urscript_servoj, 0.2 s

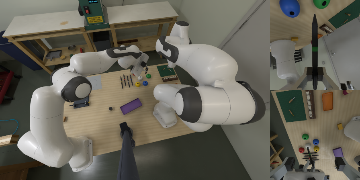R joints -27 -47 2 164 2 62 81, 326 -482 1101, 1 1 -100, -95 31 -1, 80. L joints 43 48 20 79 50 50 -127, 393 -346 997, -49 -63 -60, 60 -75 28, 9. Camera -101 -26 1695, 44 -19 -88, -40 -92 0
servoj([-0.4672, -0.8242, 0.0299, 2.8697, 0.0378, 1.0887, 1.4196]) # right
rq_move(0) # right
servoj([0.7463, 0.8291, 0.3420, 1.3858, 0.8755, 0.8685, -2.2129]) # left
rq_move(225) # left

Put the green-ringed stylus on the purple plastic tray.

servoj([0.7332, 0.7505, 0.3493, 1.5011, 0.8314, 0.8591, -2.3468]) # left
rq_move(255) # left
